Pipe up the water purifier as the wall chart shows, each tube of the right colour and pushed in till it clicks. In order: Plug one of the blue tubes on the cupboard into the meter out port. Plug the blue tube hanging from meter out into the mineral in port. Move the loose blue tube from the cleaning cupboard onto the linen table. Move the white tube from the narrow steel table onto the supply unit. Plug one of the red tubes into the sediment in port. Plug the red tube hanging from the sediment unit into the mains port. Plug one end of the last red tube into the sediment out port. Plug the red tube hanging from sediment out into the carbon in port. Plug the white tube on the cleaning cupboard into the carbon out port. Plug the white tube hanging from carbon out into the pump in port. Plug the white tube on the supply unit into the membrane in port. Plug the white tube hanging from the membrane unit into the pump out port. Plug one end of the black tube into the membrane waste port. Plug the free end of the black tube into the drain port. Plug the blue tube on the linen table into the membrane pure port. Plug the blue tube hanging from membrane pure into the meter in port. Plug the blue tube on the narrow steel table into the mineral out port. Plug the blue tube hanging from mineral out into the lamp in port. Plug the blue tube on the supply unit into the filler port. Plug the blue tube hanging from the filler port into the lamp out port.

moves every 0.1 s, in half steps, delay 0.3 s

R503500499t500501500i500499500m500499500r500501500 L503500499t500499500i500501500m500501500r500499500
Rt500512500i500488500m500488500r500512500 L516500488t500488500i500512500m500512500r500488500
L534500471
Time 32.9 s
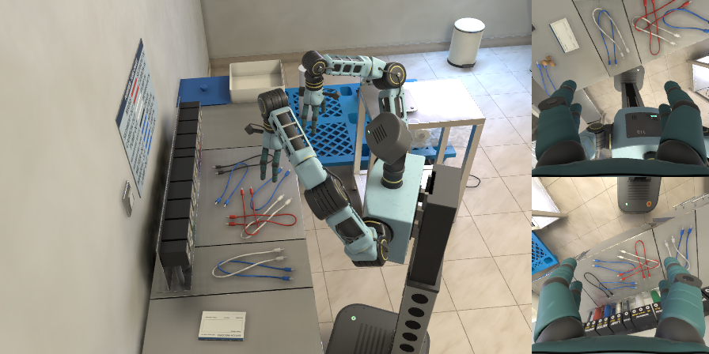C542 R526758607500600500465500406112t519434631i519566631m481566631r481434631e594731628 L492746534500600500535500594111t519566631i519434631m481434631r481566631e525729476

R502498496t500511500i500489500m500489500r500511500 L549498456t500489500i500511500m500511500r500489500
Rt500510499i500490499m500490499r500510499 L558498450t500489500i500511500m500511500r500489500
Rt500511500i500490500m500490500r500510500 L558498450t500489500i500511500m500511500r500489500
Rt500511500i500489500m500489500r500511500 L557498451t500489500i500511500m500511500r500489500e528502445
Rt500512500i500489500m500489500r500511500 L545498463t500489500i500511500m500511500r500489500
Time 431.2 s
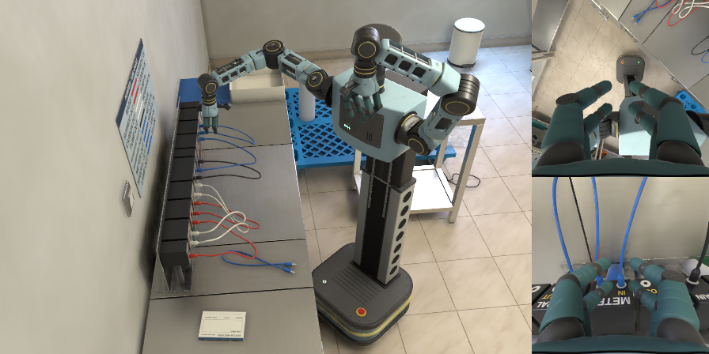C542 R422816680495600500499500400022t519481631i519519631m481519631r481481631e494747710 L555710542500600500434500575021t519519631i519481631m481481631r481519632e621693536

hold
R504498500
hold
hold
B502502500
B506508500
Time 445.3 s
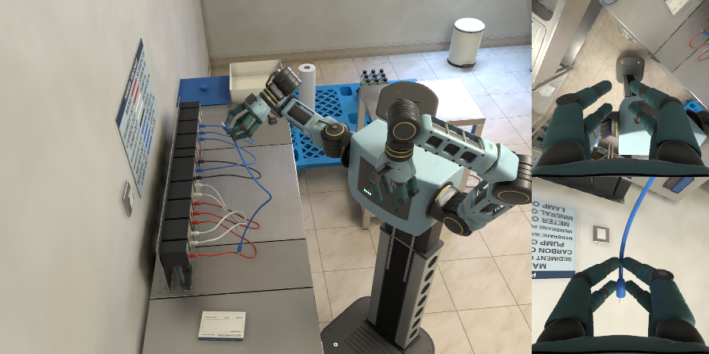C542 R459722549421551466540500408000t519493632i519509632m481513630r481488630e497747621 L560710456500600500434500575021t519519631i519481631m481481631r481519632e626693449

R464500601503538495500
R480498565502524496500
hold
Rt500514493i500479490m500484494r500516493
Rt500510495i500485493m500490496r500510496
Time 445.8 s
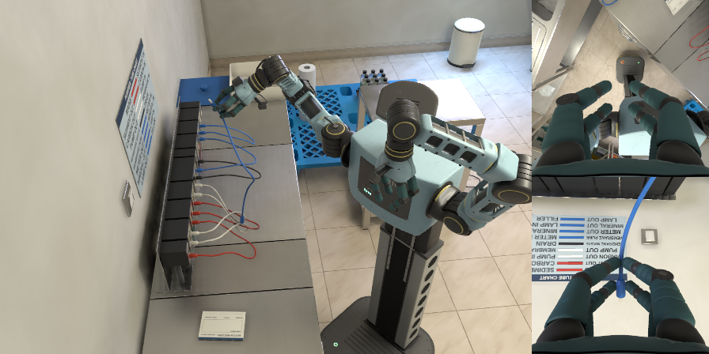C542 R448723578417556494507500400000t519493632i519509632m481513630r481488630e514745632 L560710456500600500434500575021t519519631i519481631m481481631r481519632e626693449

Rt500509496i500487494m500492497r500508497
hold
hold
hold
hold
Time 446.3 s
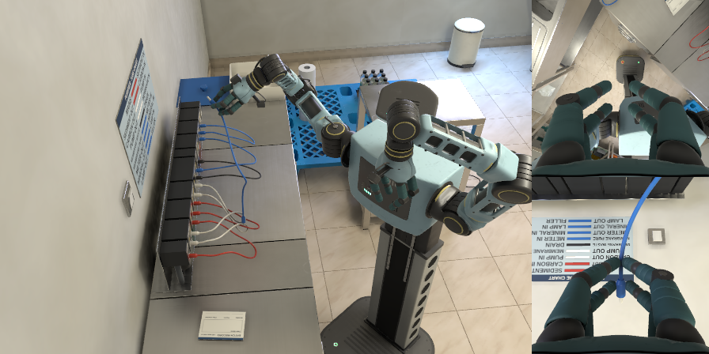C542 R448723580417556497504501400001t519493632i519510632m481514631r481487631e515745632 L560710455500600500434500575021t519519631i519481631m481481631r481519632e626693449

R505498498
hold
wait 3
B498497500
B494492500
B490487500
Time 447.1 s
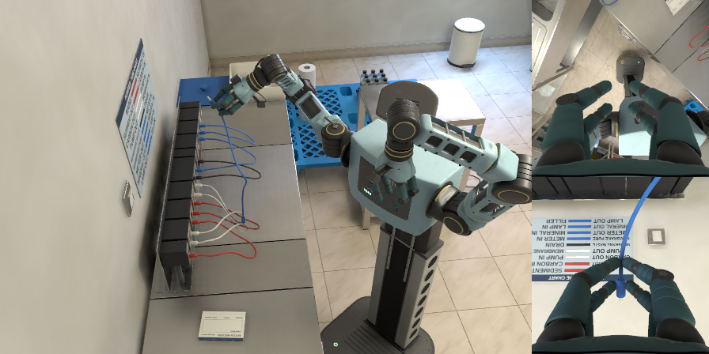C542 R448723580417556497504501400001t519493632i519510632m481514631r481487631e515745632 L560710455500600500434500575021t519519631i519481631m481481631r481519632e626693449

B486481500
B481476499
B477471499
B474466500
B472462500
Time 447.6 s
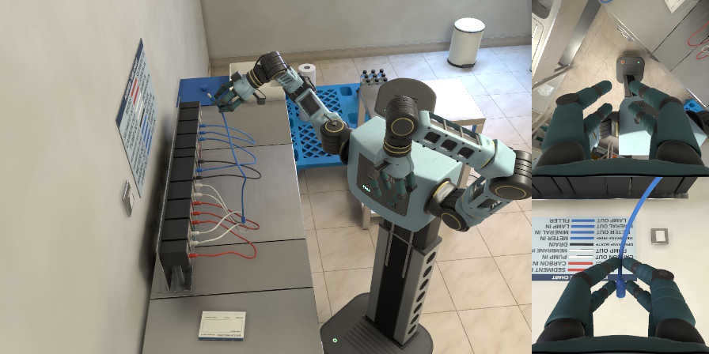C542 R448722586417556497504501400001t519493632i519510632m481514631r481487631e515745639 L560710461500600500434500575021t519519631i519481631m481481631r481519632e626693456

B469458499
B465454499
B463451500
B461449500
B459447499
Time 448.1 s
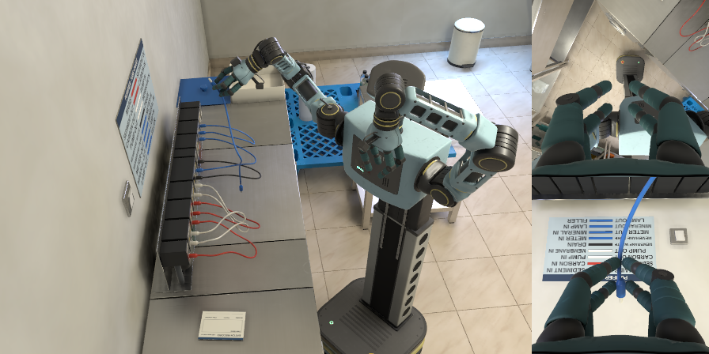C542 R446722611417556497504501400001t519493632i519510632m481514631r481487631e513745664 L558710486500600500434500576021t519519631i519481631m481481631r481519632e624693480

B458445499
B457444499
B457444499
B457444499
B458444499
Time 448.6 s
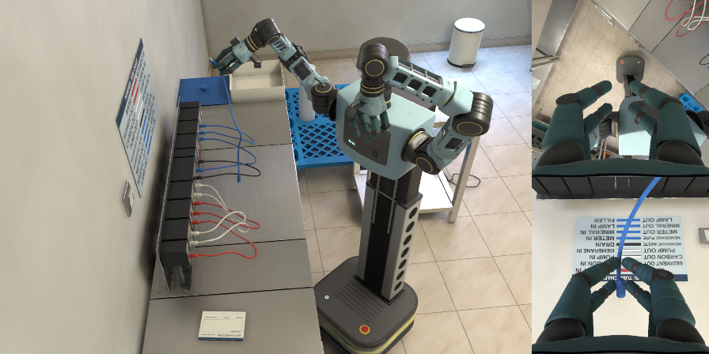C542 R444722648417556497504501400001t519493632i519510632m481514631r481487631e511745700 L556710523500600500435500576021t519519631i519481631m481481631r481519632e621693516

B458445500
B459447500
B461449499
Rt500511495i500485493m500489496r500510496 B464451499
Rt500512494i500483492m500487495r500512495 B466455499
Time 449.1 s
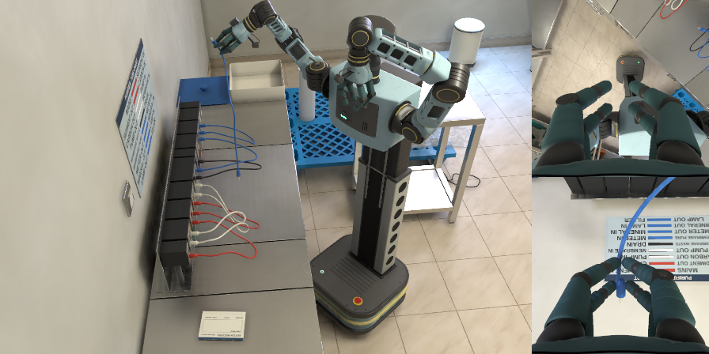C542 R441723688417556497503501400001t519493632i519510632m481514631r481487631e509745739 L553710562500600500435500576021t519519631i519481631m481481631r481519632e619693555

Rt500513494i500481491m500485494r500514494 B468459499
Rt500512494i500483492m500487495r500512495 B471463500
Rt500509496i500487494m500492497r500508497 B475467500
B479471500
B483476500
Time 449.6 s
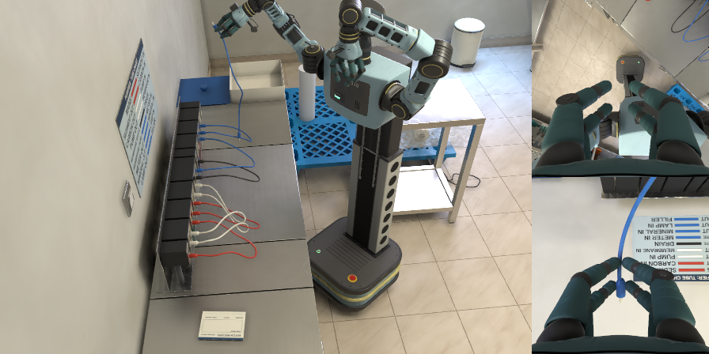C542 R440723721417556498503500400001t519493632i519510632m481513631r481488631e507745772 L551710595500600500435500576021t519519631i519481631m481481631r481519632e617693587

B486482500
B490488499
B495493500
hold
hold
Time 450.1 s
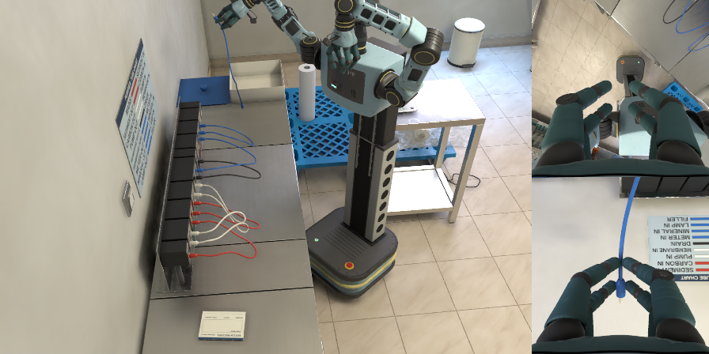C542 R438723740417556498503500400001t519493632i519510632m481514631r481487631e506745790 L550710614500600500435500576021t519519631i519481631m481481631r481519632e616693606

hold
hold
hold
hold
hold
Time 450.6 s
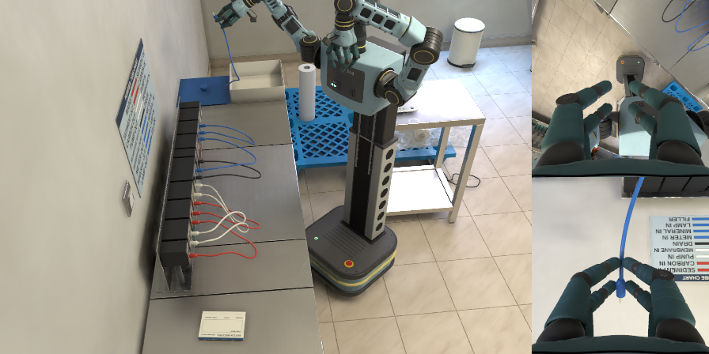C542 R439722741417556498503501400001t519493632i519510632m481514631r481487631e506745793 L550710615500600500435500576021t519519631i519481631m481481631r481519632e615693608

hold
hold
hold
hold
hold
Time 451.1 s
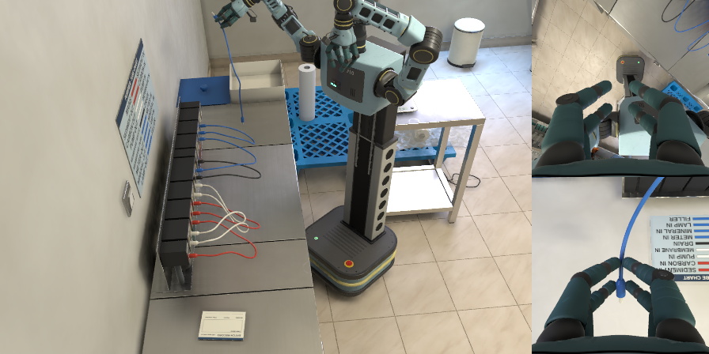C542 R438723741417556498503501400001t519493632i519510632m481514631r481487631e506745793 L549710616500600500435500576021t519519631i519481631m481481631r481519632e615693608

hold
hold
R520524502499500493500
R537552502501500482500
R556584506502500460500t500510496i500486494m500490497r500510497
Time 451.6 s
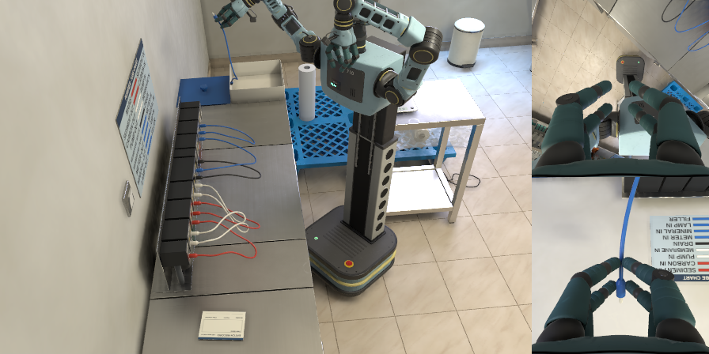C542 R438723741417556498503501400001t519493632i519510632m481514631r481487631e506745793 L549710615500600500435500576021t519519631i519481631m481481631r481519632e615693608

R564606508503498440500t500511495i500484493m500488496r500512496e552476513
R558622507504498427500t500512494i500482491m500486494r500514494e548464508
R547632506505498421500t500514493i500480490m500484493r500515493e527464501
R535636503504500418500t500515493i500478489m500483492r500517492e496478495
R524640502503500420500t500516492i500477488m500481491r500519491e474488490
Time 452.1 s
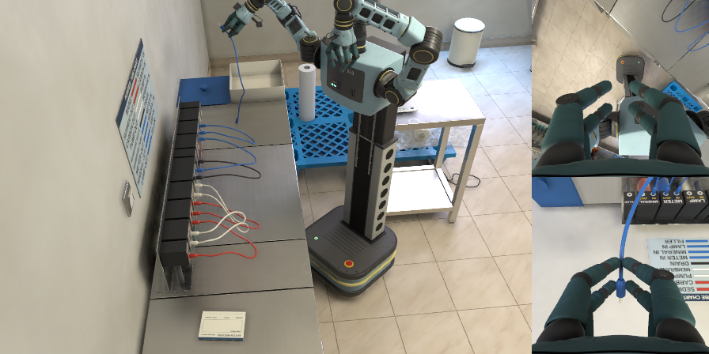C542 R446736742430572498504501400001t519493632i519510632m481514631r481487631e513744795 L549710615500600500435500576021t519519631i519481631m481481631r481519632e615693608

R520642502503500420500e458496486
R518644501504498427500
R521644500504498447500i500477488
R524642502502500471500
R525642500
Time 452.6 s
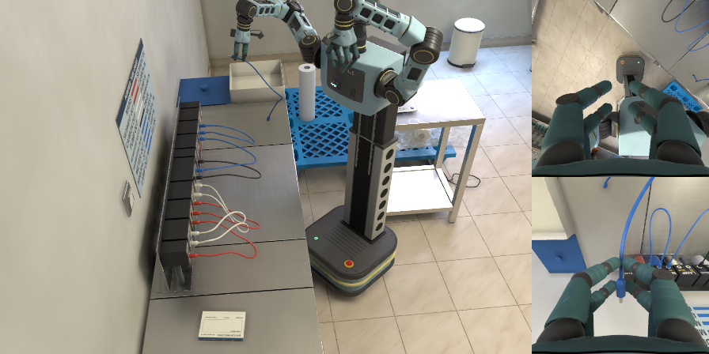C542 R455768743484599499504500400000t519493632i519510632m481513631r481488631e513740794 L550710615500600500435500576021t519519631i519481631m481481631r481519632e615693608

R521638495
R493626476
R457612453
R426592432
R405574420
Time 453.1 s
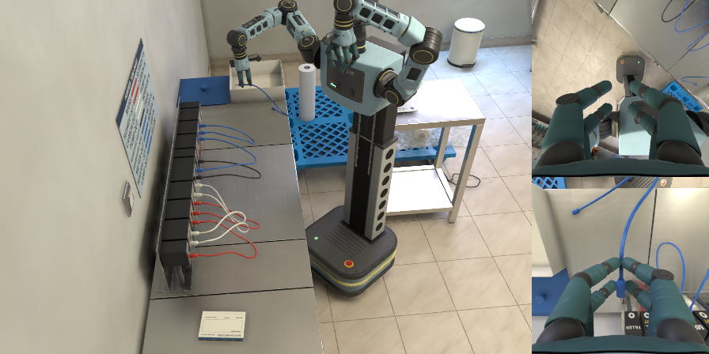C542 R459802742510600500505500400000t519493632i519509632m481513631r481488631e510739793 L550710615500600500435500576021t519519631i519481631m481481631r481519632e615693608

R393556416
R390542418
R399530439
R413520463
R445510483
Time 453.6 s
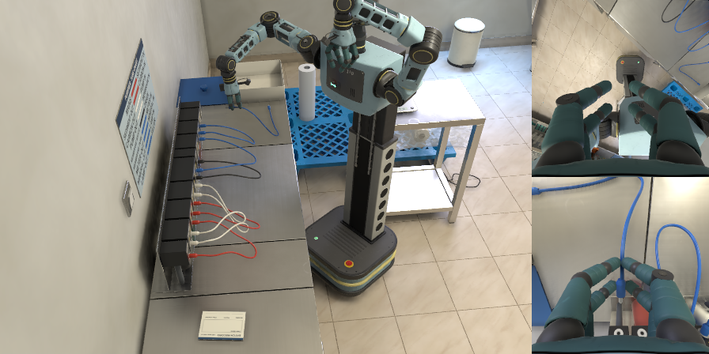C542 R443823729511599500505500400000t519493632i519509632m481513631r481488631e489750783 L549710615500600500435500576021t519519631i519481631m481481631r481519632e615693608

R474502493
hold
Rt500512494i500483492m500487495r500513494
Rt500509496i500488495m500492497r500508497
hold
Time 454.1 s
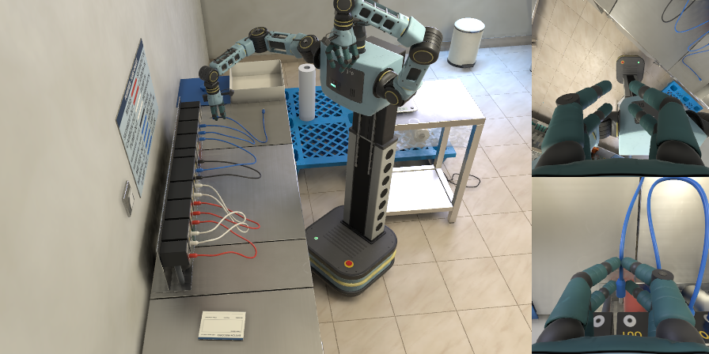C542 R426828721510599500505500400000t519493632i519509632m481513631r481488631e478760771 L549710615500600500435500576021t519519631i519481631m481481631r481519632e616693608

hold
R500496500
R499496502
hold
hold
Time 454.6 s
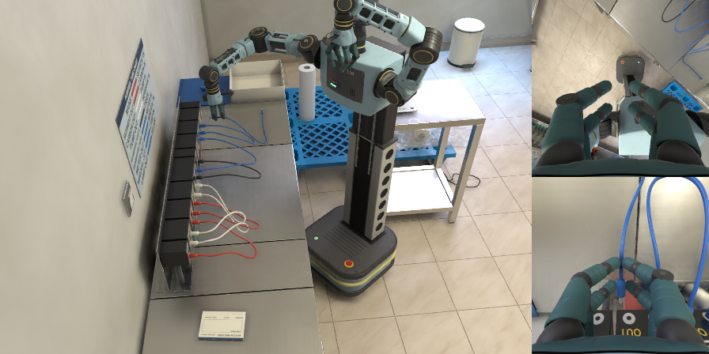C542 R426828721509600500505500400000t519493632i519509632m481514631r481488631e478760771 L549710615500600500435500576021t519519631i519481631m481481631r481519632e615693608

R503498499
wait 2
R494498494t500512494i500483492m500486494r500513494
R486498488500498500500t500515493i500479490m500483493r500517493
R481496485r500517492
R479496484502498501500m500483492
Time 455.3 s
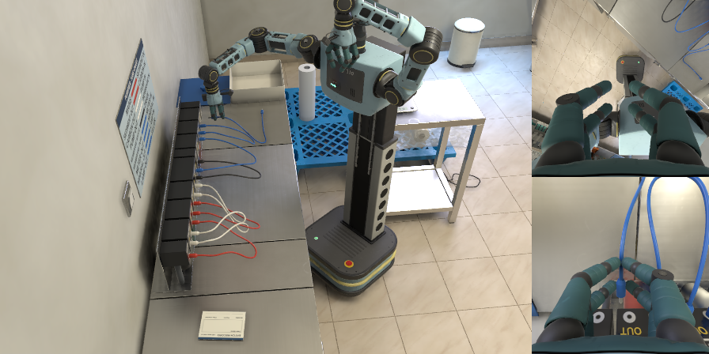C542 R425828721509600500505500400000t519493632i519509632m481514631r481488631e478760771 L549710615500600500435500576021t519519631i519481631m481481631r481519632e615693608

R479496484
R479496484501498503500i500479489e485506473
R481498489e486500476
R482498495
R483498498
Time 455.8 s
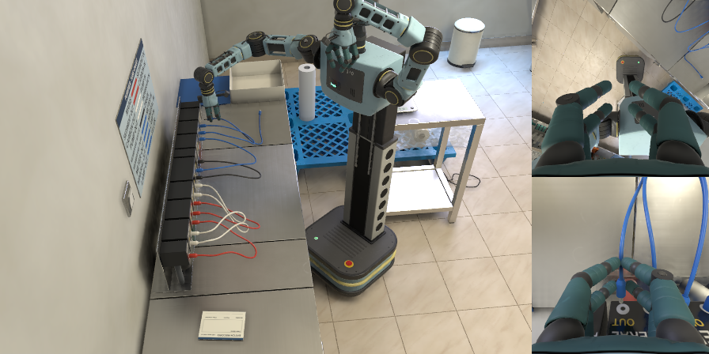C542 R420827718509600501506500400000t519493632i519509632m481514631r481488631e475763766 L549710615500600500435500576021t519519631i519481631m481481631r481519632e615693608

R483498498
R482498499
R480496498t500516492i500478488m500481492r500518491
R479496497t500518490i500474485m500478489r500522489
R479496497t500521488i500471482m500474486r500525486
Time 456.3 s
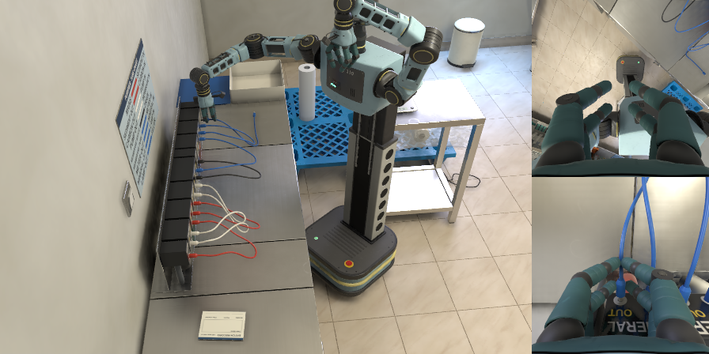C542 R415828717509600501506500400000t519493632i519509632m481513630r481488631e472763761 L549710616500600500435500576021t519519631i519481631m481481631r481519632e616693608

R481498497499500502500t500523486i500468479m500471483r500528483
R485498498t500525485i500465476m500468481r500531480
R496498500t500527483i500463473m500466478r500534477
R504496500
R505496498
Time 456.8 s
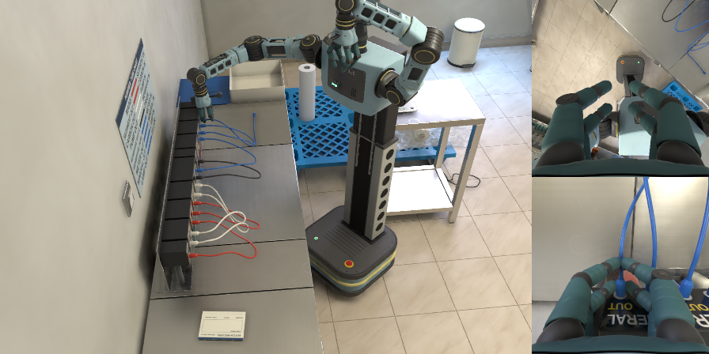C542 R413828717509600501507500400000t519493632i519508632m481513630r481488631e471764758 L550710615500600500435500576021t519519631i519481631m481481631r481519632e615693608

hold
hold
hold
R503496499
Rt500526483i500464474r500534478
